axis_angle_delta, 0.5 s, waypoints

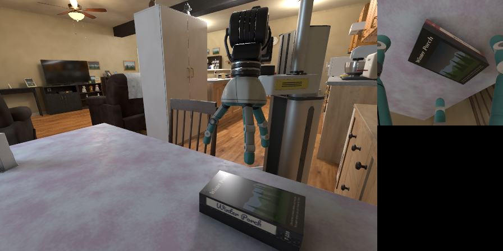R 447 663 140, 8 14 -99, -76 65 3, 142, tips 0 -82 146, 71 41 147, -71 41 147. Camera 597 1009 302, -10 -95 -29, -99 11 -3

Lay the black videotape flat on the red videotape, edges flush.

position: -2.3 -3.9 1.0; rotation: 0.87 -0.50 0.00 9.3; thumb: 0.0 0.0 0.0; index: 0.0 0.0 0.0; middle: 0.1 0.0 0.0
